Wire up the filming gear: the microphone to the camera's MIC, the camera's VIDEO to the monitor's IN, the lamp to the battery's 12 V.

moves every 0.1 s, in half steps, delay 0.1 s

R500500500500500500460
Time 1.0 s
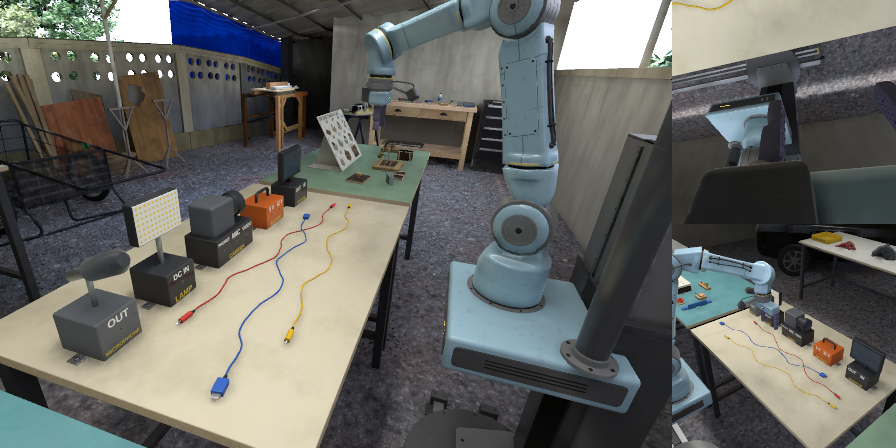C524 R530535499499600500532500595072e586469441

R498506508500504500460
R493518519501512503460
R488532535502520504460
R484544549504528505500
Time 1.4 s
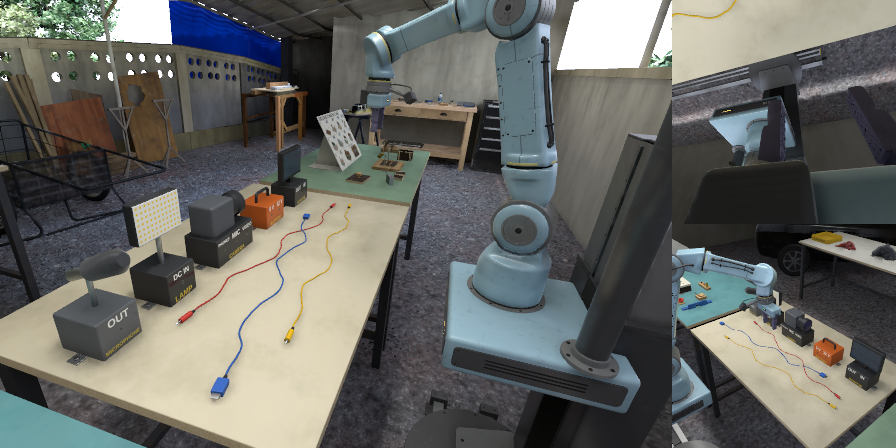C524 R529538503498600501540500592038e583470444

R480552560503534507500
R479554562503536507500
R480554563506536506500
R480554563506536506500
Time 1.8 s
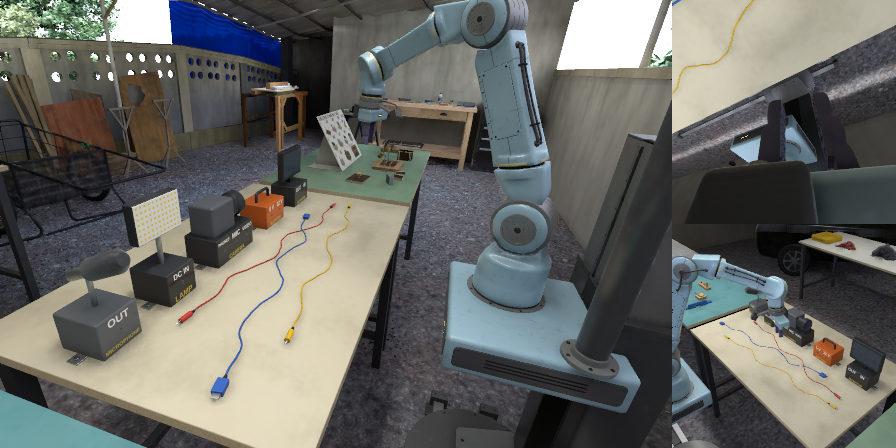C524 R524550516494600505562500578024e574474452

R479556565506536506500
R479556565506538506500
R479554562507538504500
R480554563509536505500
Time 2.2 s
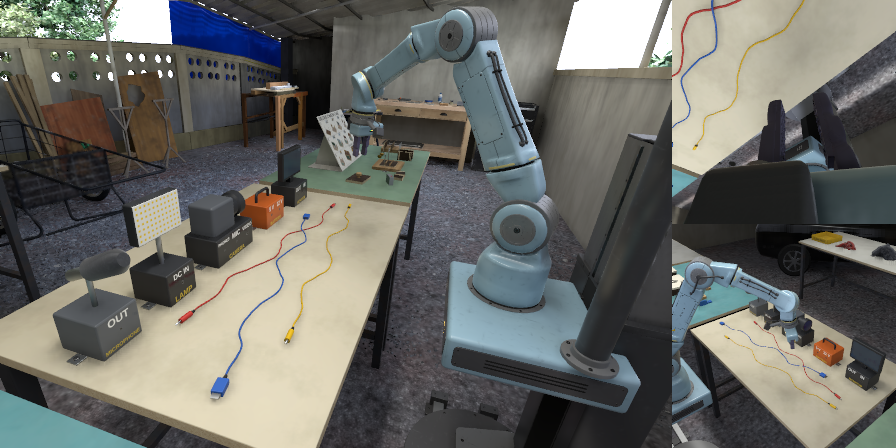C524 R520562530492599510582500558024e564481462

R479556565509536505500
R479554565508536502500
R480554563508536502500
R481554561508536502500
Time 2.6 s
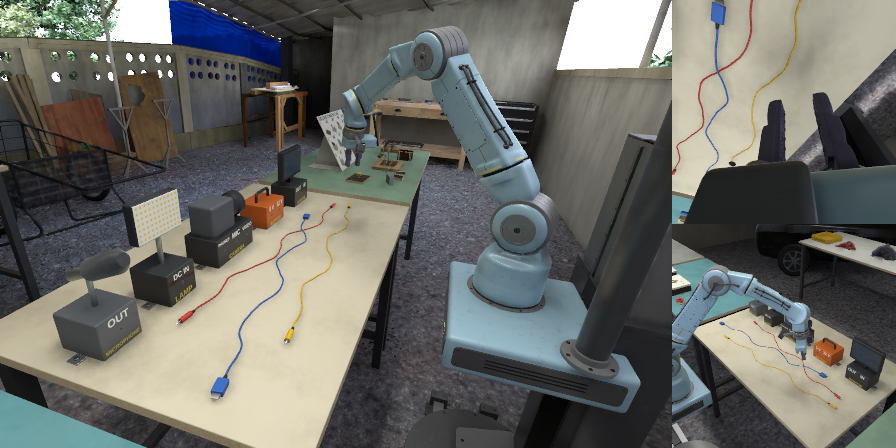C524 R515574544494598518594500534024e554491470

R482554564508536502500
R480554563509536501500
R480556563509536501500
R480556563509536501500
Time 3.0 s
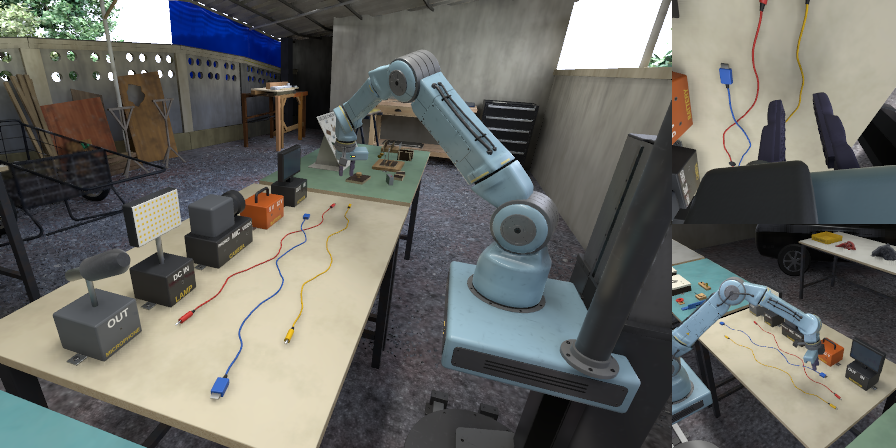C524 R511586558499597524600500507024e543505478

R483554562509536501500
R484554561507536500500
R483556562508536498500
R483558562508536498500
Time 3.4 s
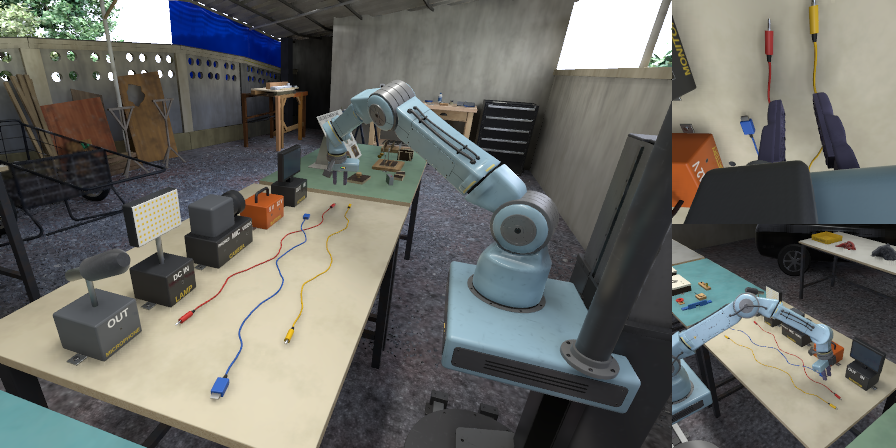C524 R507598572507595529598499479024e535524486

R486552550508532498500
R490546536505524499500
R494532522504516500500
R498520511503510499500
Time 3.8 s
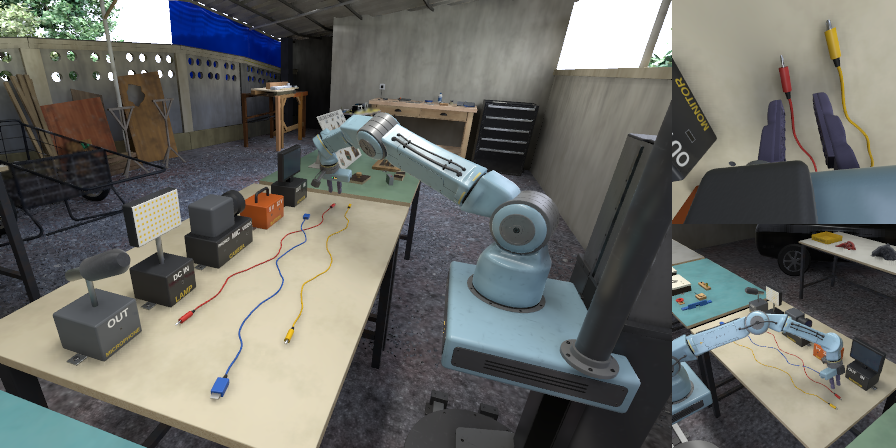C524 R505608580514594531592500460024e533541493

R499508502
hold
R500500500
hold
hold
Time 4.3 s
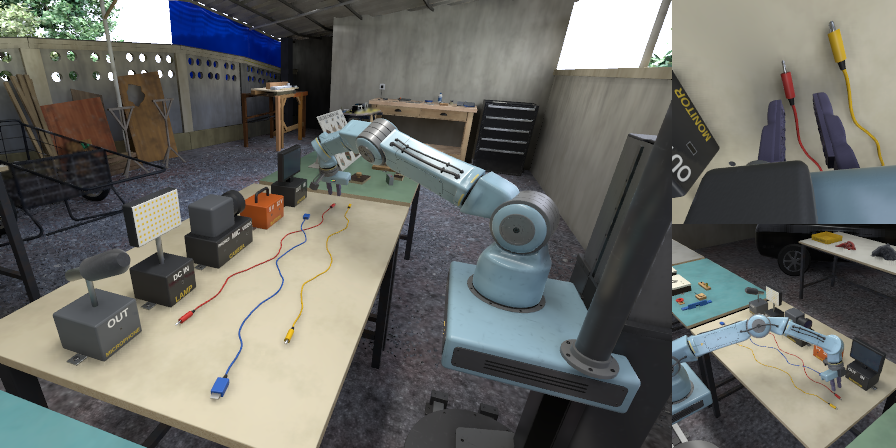C524 R505609581514594531591500459024e532542494

R499506502
R500518504
R499534509
R498546511500498500500
R498548508
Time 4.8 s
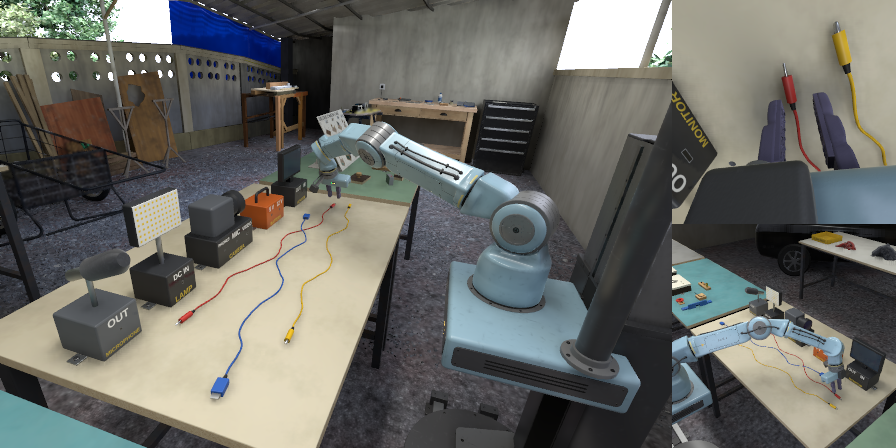C524 R505614582514594531591500459024e533548496

R500540504
R501528503
R499516502
hold
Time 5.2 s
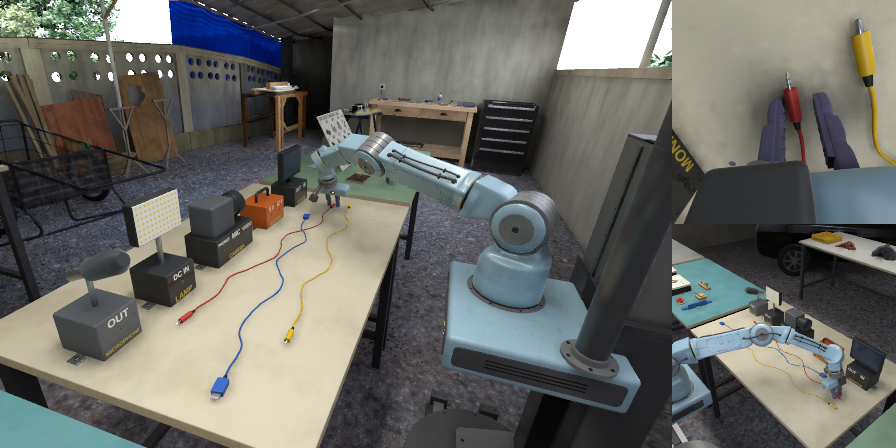C524 R504622583514594531591499460024e533553497

hold
R500502500500500500475
hold
hold
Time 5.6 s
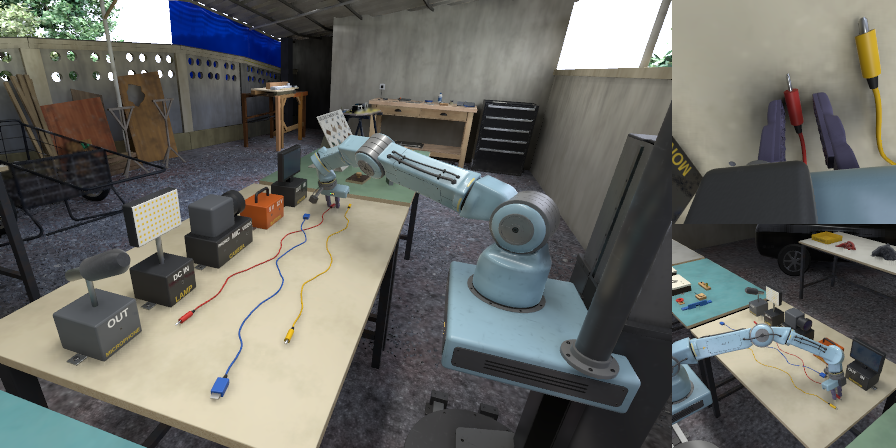C524 R504622583514594531592500460017e533553497

hold
hold
hold
hold
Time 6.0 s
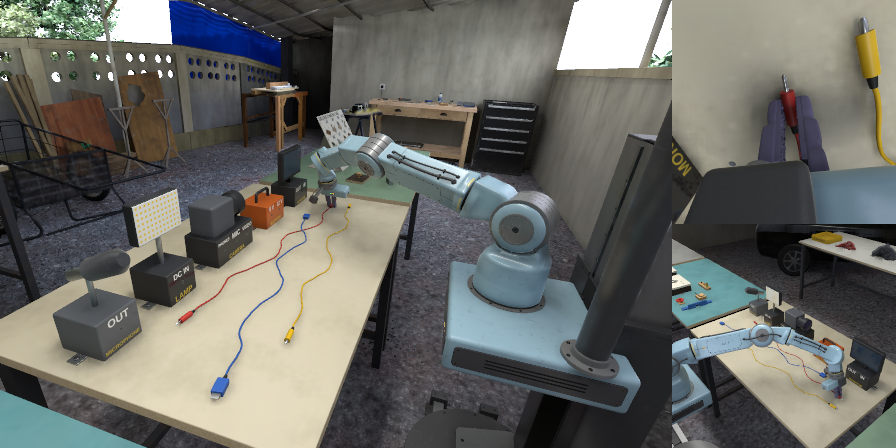C524 R504622583514594531591499460010e533553497

R500500500
R500498500
R499486497500498500500
R497468493500496500500
R489454479500486500500
R480448460500474500500
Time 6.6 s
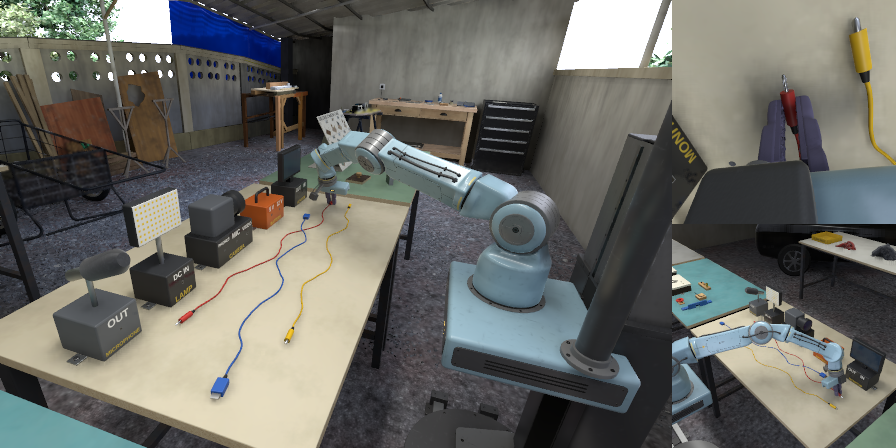C524 R503616581513594532593500464010e532546494

R469454439500468500500
R465468427500464500500
R462484420500462500500
R461492418500462500500
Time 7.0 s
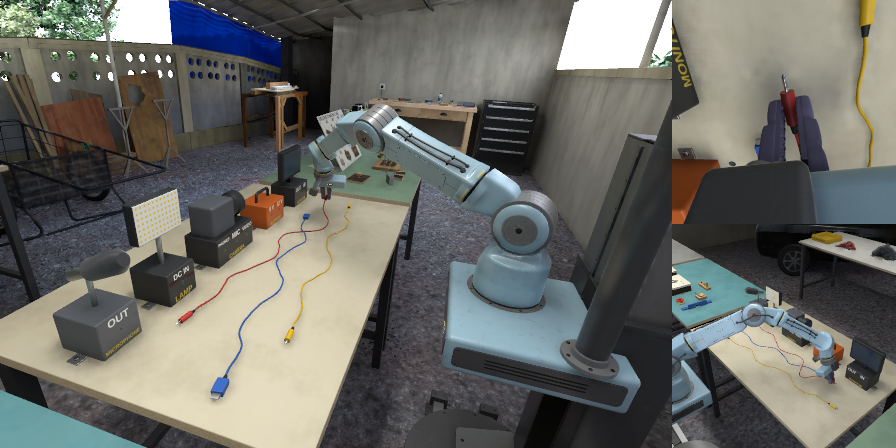C524 R496609566503594535600500490010e529529482

R460496415498464499500
R461498418498464499500
R461498418500462500500
R463498419500462500500
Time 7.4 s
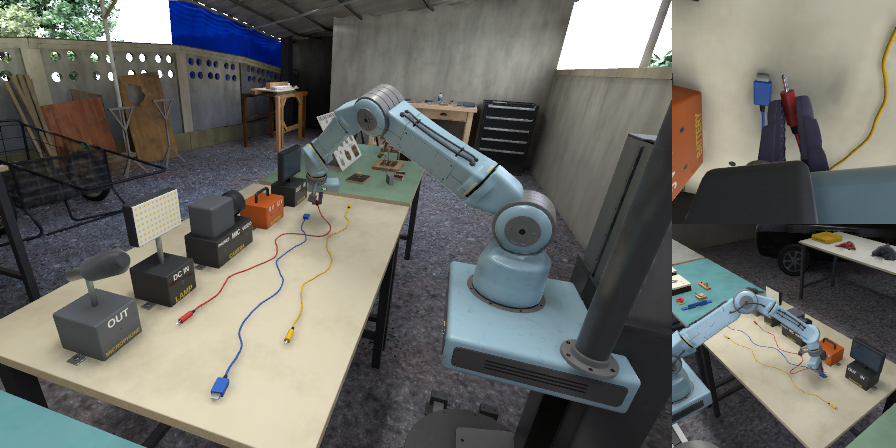C524 R488609548494594534598500518010e528518472

R459498417497462501500
R461498418497464501500
R461498418500464500500
R462498416500462500500
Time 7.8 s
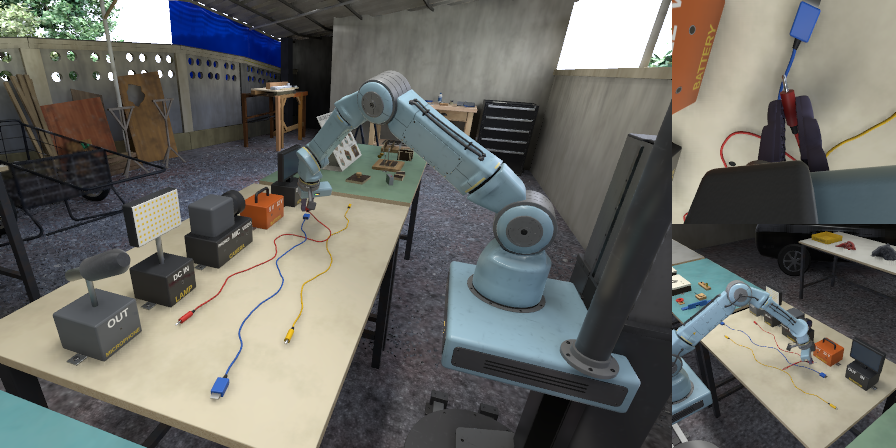C524 R479608530485594531589500545010e529511465

R459500417500462500500
R461498418500464500500
R460498415498464499500
R462498416498464499500
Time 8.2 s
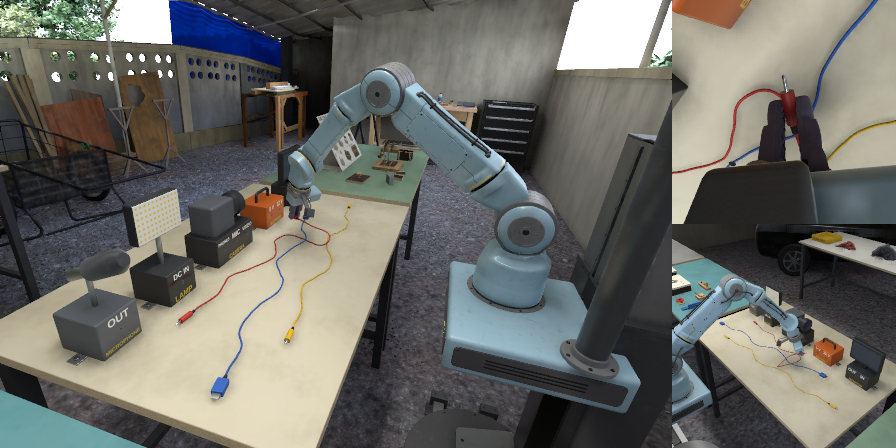C524 R471608511477594525573500568010e530507459

R461500418499462502500
R460500415499462502500
R458500418500464500500
R453502420500464500500
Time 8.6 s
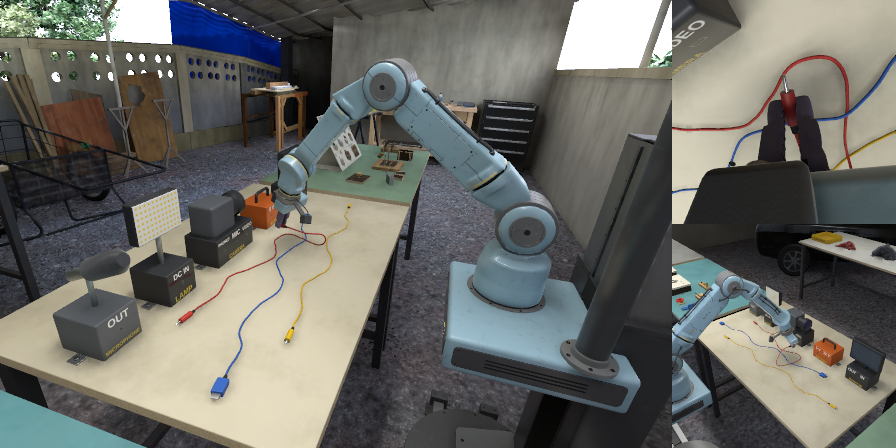C524 R462608493471594518551500586010e530505455

R454506437500468500500
R458508458500474500500
R469510479500482500500
R481508493497490501500
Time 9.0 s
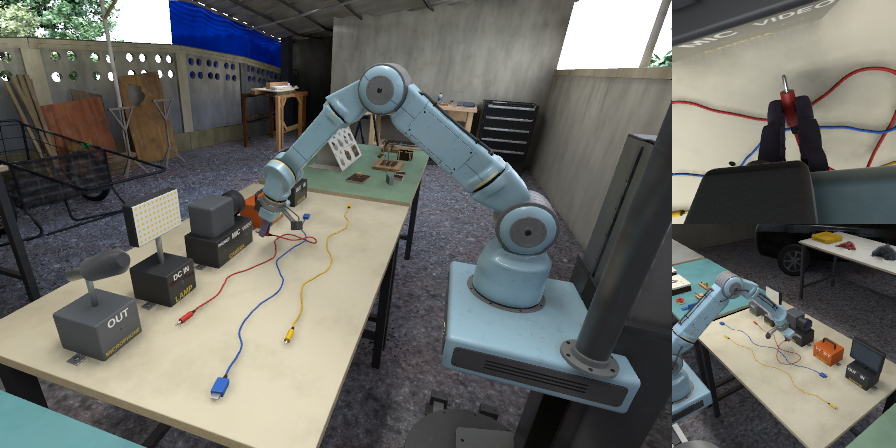C524 R453609483468594512533499594010e527508455

R491504499
R497500501500500500500
R500500500
hold
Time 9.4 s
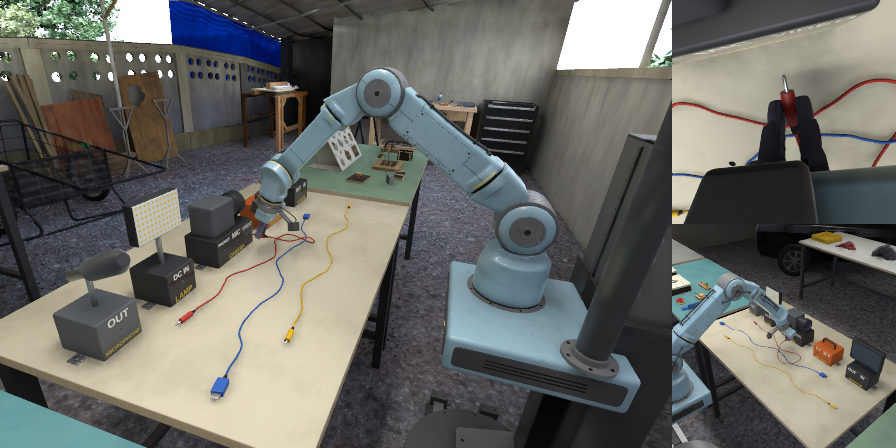C524 R452610482468594511532500595010e527509455

hold
R496502495
R488506488
R481510481
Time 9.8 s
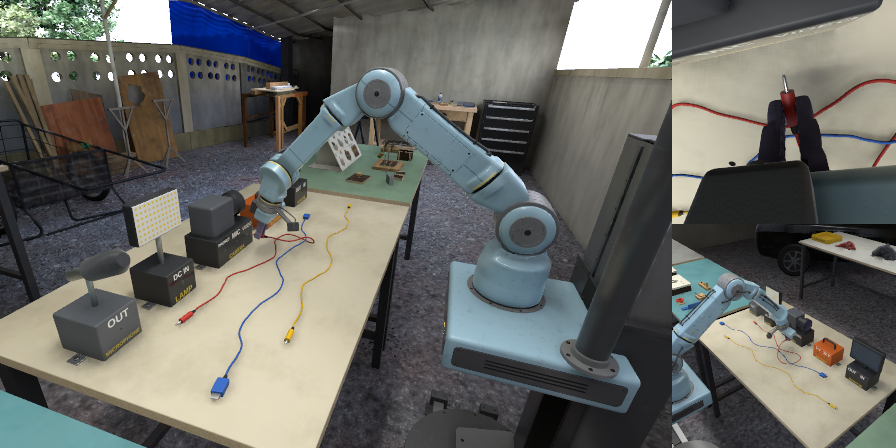C524 R451610481468594511532500595010e526510455

R476512474
R475510475
R475510480501498498500
R479506492
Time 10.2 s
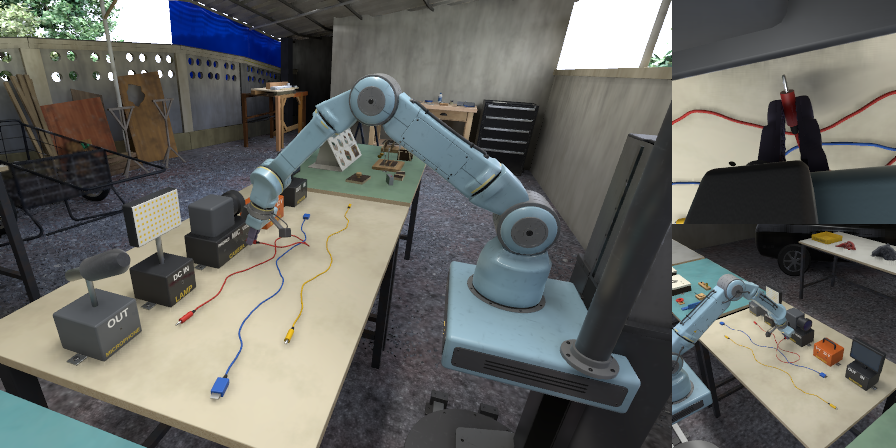C524 R446612477468594511531500595010e522513451

R482502498500500500500
R485500505
R485500505
R485500505
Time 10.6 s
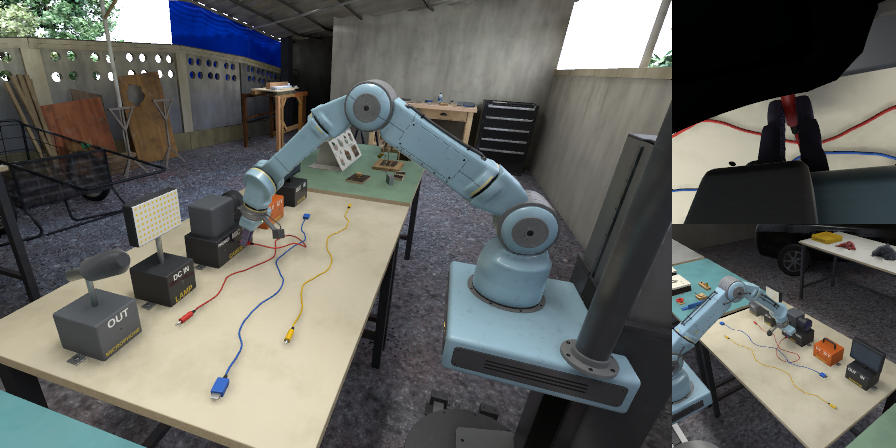C524 R443613477469594511531500595010e520516451

R481500507
R479500508
R479500508
R476500509
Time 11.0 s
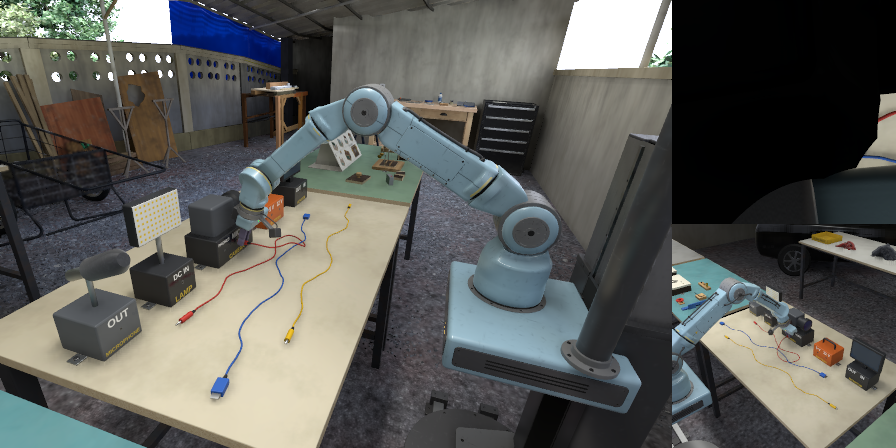C524 R441613477470595510532500595010e519518451

hold
hold
hold
R493500503
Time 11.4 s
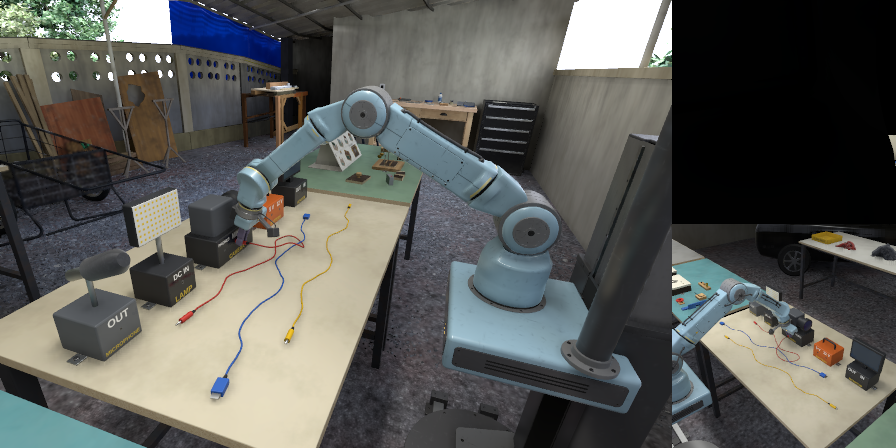C524 R440613477470595510532500595010e519519451

R503500499
hold
hold
R503500499500500500514
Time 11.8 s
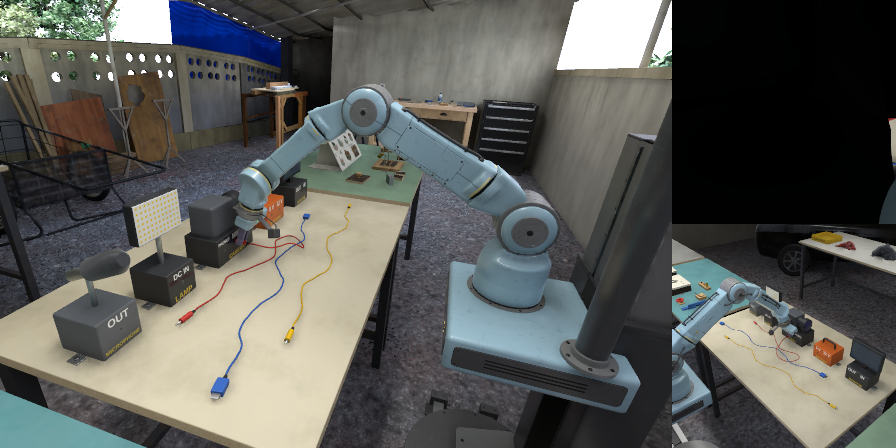C524 R440613478468594511531500595010e519518451

R500500500
R498498499
R499496497
R505482496
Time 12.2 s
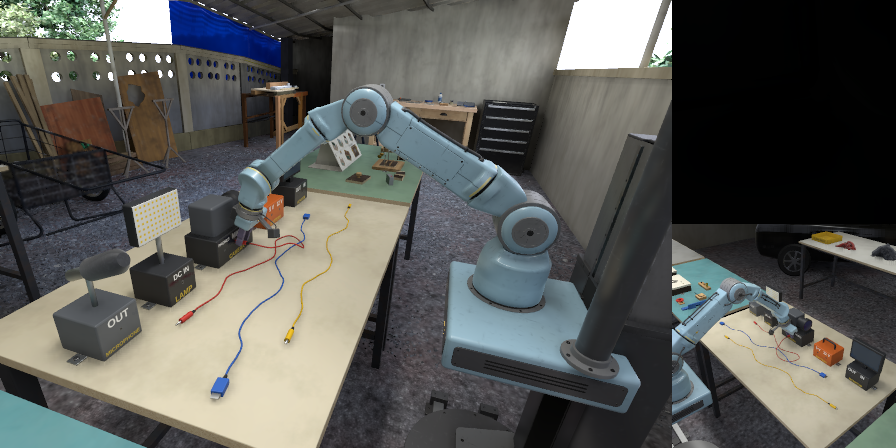C524 R440612477468594511531500595024e519518451

R507470493500498500500
R506468483500490500500
R504474467500478500500
R499482452498470499500
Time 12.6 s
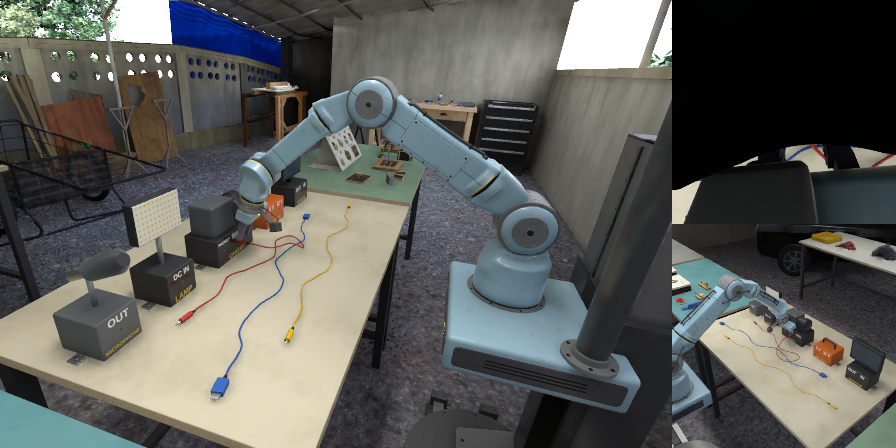C524 R441606473467594508523500597024e522512450

R496488441498466499500
R493496435500464500500
R492500432500462500500
R491502434500462500500
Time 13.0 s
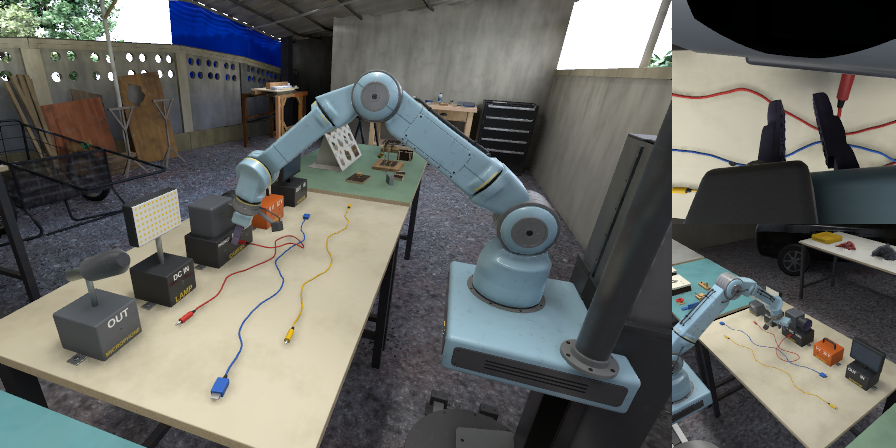C524 R440605459467594499497500600024e523511450

R491504434500464500500
R493504435499464502500
R492504436497464501500
R492504436498464499500
